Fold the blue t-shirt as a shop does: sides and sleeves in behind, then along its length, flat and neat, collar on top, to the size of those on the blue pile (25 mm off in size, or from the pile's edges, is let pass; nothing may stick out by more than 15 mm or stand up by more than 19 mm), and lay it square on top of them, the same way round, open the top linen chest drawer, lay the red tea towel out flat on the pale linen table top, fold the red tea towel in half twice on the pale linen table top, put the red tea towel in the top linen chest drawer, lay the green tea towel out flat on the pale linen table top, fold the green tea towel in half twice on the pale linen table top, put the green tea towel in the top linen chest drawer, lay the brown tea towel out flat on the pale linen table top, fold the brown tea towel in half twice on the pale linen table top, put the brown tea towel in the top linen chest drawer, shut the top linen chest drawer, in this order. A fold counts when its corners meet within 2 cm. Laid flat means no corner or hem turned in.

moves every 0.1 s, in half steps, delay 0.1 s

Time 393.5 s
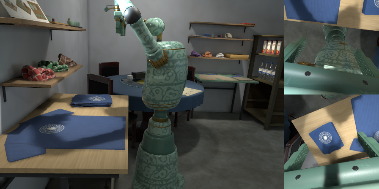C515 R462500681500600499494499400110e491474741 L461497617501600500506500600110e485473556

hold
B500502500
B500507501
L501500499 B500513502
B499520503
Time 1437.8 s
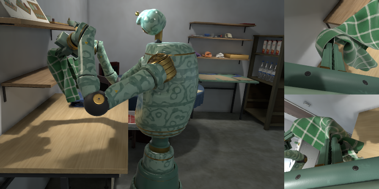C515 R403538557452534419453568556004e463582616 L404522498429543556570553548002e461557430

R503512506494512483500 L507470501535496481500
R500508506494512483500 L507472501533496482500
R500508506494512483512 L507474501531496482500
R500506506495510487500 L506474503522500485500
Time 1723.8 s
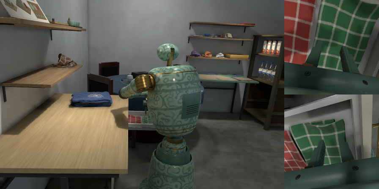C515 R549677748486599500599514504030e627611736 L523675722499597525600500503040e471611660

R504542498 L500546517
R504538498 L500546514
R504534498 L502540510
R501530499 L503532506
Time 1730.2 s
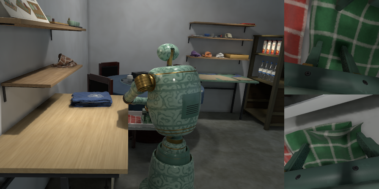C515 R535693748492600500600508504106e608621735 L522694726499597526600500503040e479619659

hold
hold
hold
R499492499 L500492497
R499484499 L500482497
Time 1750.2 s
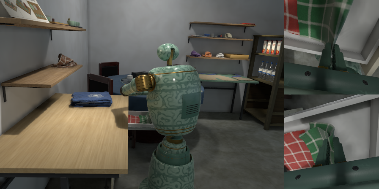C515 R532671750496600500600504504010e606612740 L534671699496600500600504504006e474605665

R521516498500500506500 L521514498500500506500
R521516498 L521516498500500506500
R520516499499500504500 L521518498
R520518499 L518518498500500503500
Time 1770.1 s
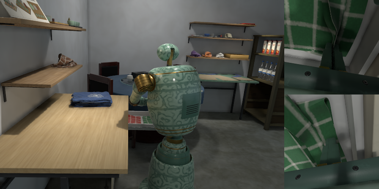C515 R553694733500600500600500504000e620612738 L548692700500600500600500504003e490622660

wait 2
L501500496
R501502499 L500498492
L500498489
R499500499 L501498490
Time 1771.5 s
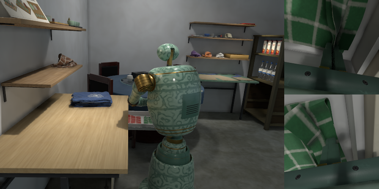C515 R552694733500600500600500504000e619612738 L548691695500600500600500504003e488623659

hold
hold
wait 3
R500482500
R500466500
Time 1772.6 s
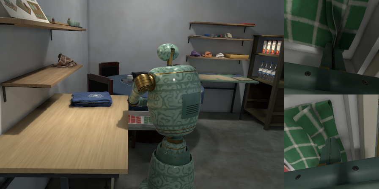C515 R551685735499600500600501504015e620607741 L548691695500600500600500504003e488623659

R470466535
R466474539500500500515
R467486535
R471494528500500500515
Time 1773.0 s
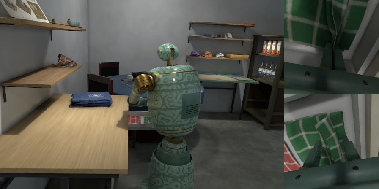C515 R544679742500600500600500504045e614605743 L548691695500600500600500504003e488623659

R475500523
R478504520
hold
R497500503
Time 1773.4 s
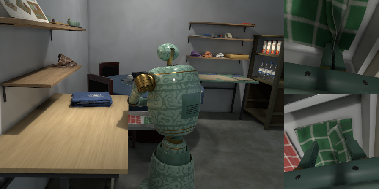C515 R540680746501600499600499504060e609605743 L548691695500600500600500504003e488623659

R500498500
hold
hold
R504514498
R508528497501500501503
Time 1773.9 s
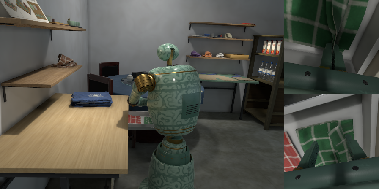C515 R540681746500600500600500504060e609606743 L548691695500600500600500504003e488623659

R510534496
R510534496500500500500
R506528497
R501520499
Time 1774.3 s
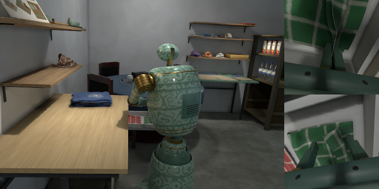C515 R542688746500600500600500504063e610609741 L548691695500600500600500504003e488623659

R501518499
R501516499500500500489
R503510500
R506502500501500501489
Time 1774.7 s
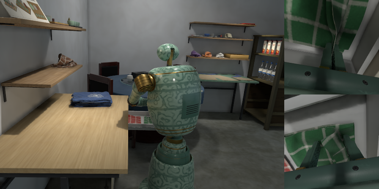C515 R542691746500600500600500504052e609611741 L548691695500600500600500504003e488623659

R508500500
R508498500500500500490
R508498500
R508500500500500500490
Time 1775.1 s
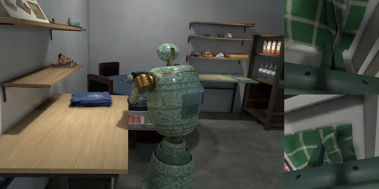C515 R544691746500600500600500504032e611611741 L548691695500600500600500504003e488623659

R510500498
R510500498500500500490
R508500500
R508500500500500500492
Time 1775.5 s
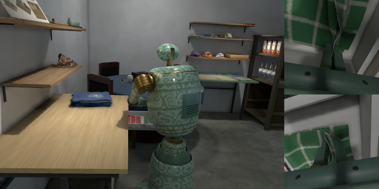C515 R546692746500600500600500504015e613610740 L548691695500600500600500504003e488623659

R508498500500500500492
R508498500500500500493
R506500500500500500493
R503500500500500500494
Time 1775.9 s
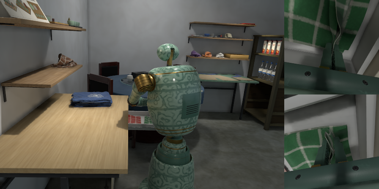C515 R547691746500600500600500504013e614610740 L548691695500600500600500504003e488623659

hold
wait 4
R503498500500500500510
R506498500500500500517
hold
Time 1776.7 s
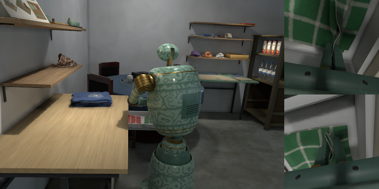C515 R548691746500600500600500504030e615610740 L548691695500600500600500504003e488623659

R501496499
R500478497
R501462496
R501454493
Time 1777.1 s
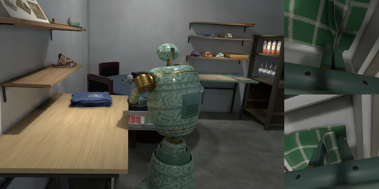C515 R548688746500600500600500504030e616608741 L548691695500600500600500504003e488623659

R500456494500500500490
R493472493
R483490492500500500490
R473498488
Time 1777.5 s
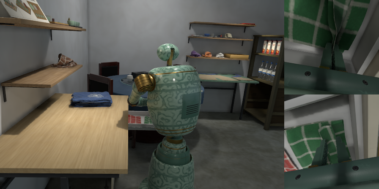C515 R547681745500600500600500504010e616606742 L548691695500600500600500504003e488623659

R467500488500500500490
R471500489
R479502491
R490512493
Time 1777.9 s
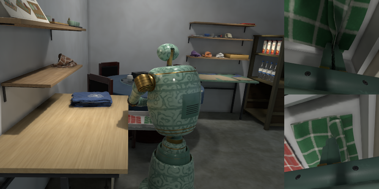C515 R541682743500600500600500504000e610607742 L548691695500600500600500504003e488623659

R498522496
R503530497
R506530497500500500500
R514520497
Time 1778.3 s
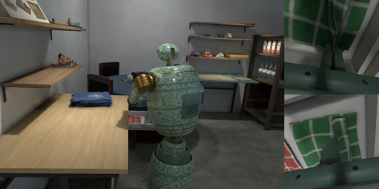C515 R541687742500600500600500504000e610610741 L549691695500600500600500504003e488623659

R524508498
R533502501
R533500501
R527504501
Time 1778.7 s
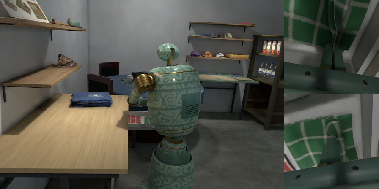C515 R546689742500600500600500504000e615610741 L548691695500600500600500504003e488623659

R521506501
R517508500
R514508500
R510510501
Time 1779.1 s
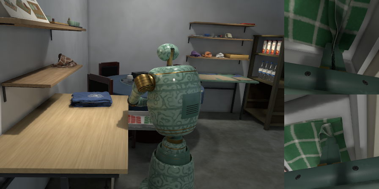C515 R550690742500600500600500504000e618610740 L548691695500600500600500504003e488623659

R507510501
R506512500
R504510498
R501506499
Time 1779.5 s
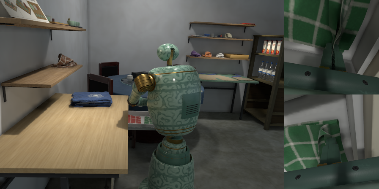C515 R552693742500600500600500504000e619610739 L548691695500600500600500504003e488623659

hold
hold
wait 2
R501474499
R504448498
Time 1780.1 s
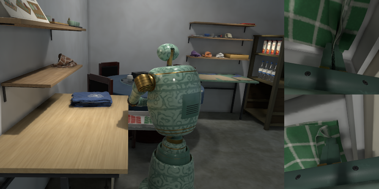C515 R552693742500600500600500504000e619610740 L548691695500600500600500504003e488623659

R503446500
R500460500
R486476503
R472484506
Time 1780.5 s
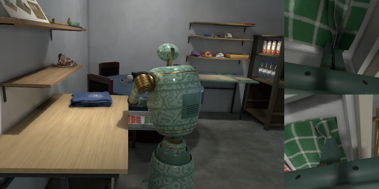C515 R552683742500600500600500504000e620606741 L548691695500600500600500504003e488623659

R456490508
R449494510
R451498508
R458502507
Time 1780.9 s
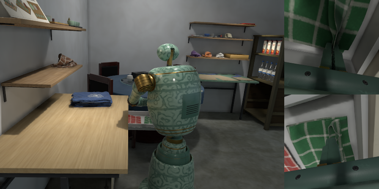C515 R543682744500600500600500504000e611607742 L548691695500600500600500504003e488623659

R463508504
R468510502
R480506501
hold
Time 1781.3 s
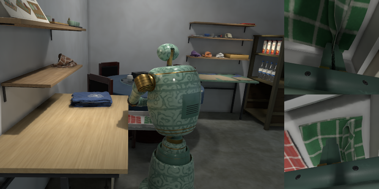C515 R535683745500600500600500504000e604609742 L548691695500600500600500504003e488623659

hold
hold
R499514501
R497528503
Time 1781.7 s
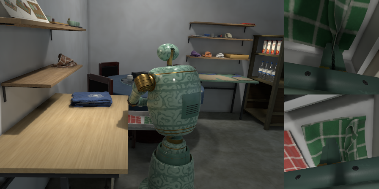C515 R535684745500600500600500504000e604609742 L548691695500600500600500504003e488623659

R496536502
R497534500
R497524500
R500514500
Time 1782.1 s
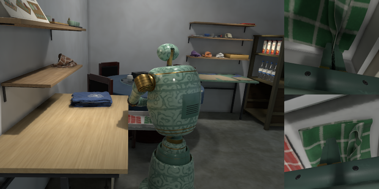C515 R534691745500600500600500504000e602613740 L548691695500600500600500504003e488623659

R501510501
R500510500
R494506497
R490502499
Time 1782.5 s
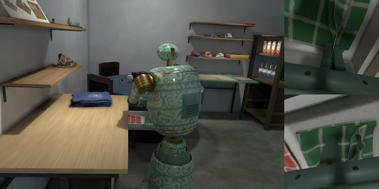C515 R534694746500600500600500504000e601614739 L548691695500600500600500504003e488623659

R487498499
R487498499
R487498499
R490498499
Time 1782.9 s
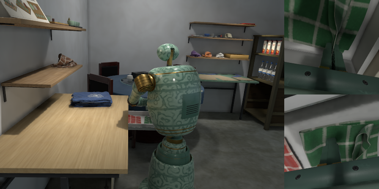C515 R531694745500600500600500504000e599614739 L548691695500600500600500504003e488623659

R496490499
R504484498
R506488500
hold
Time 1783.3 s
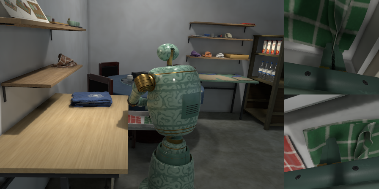C515 R531692745500600500600500504000e599613740 L548691695500600500600500504003e488623659

hold
R511498503
R524498506
R531500508
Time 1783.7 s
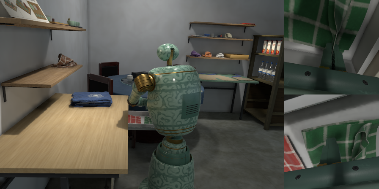C515 R533691746500600500600500504000e602613740 L548691695500600500600500504003e488623659

R527502506
R516504504
R504508501
R500510500
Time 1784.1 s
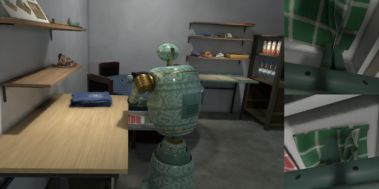C515 R537693747500600500600500504000e605613740 L548691695500600500600500504003e488623659

R501510499
R501506499
hold
hold
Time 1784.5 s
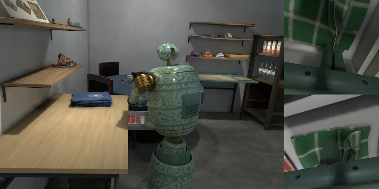C515 R537694747500600500600500504000e604614740 L548691695500600500600500504003e488623659

hold
R496500499
R490500499
R487498499
R487498499
R490500499e487494502
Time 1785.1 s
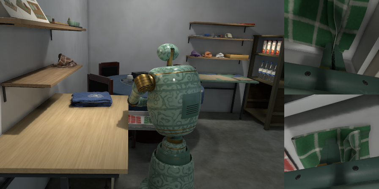C515 R535694747500600500600500504000e602614739 L548691695500600500600500504003e488623659

R490500499
R487498499
R489498497
R494488497
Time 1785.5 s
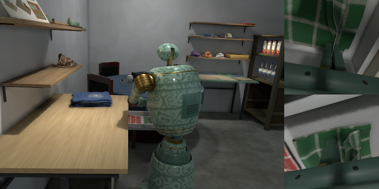C515 R533694747500600500600500504000e600613740 L549691695500600500600500504003e488623659

R501482496
R503486497
R503494500
hold
